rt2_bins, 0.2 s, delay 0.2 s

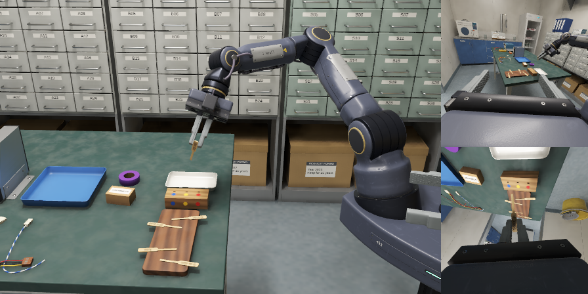R 431 -462 175, 62 27 -74, -67 68 -31, 11. L 387 80 270, 48 -87 -7, -88 -48 1, 110. Camera 995 359 653, -55 -71 -44, -79 62 -1

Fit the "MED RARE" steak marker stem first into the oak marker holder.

0 126 127 120 157 125 135 255 128 128 128 128 128 128 0
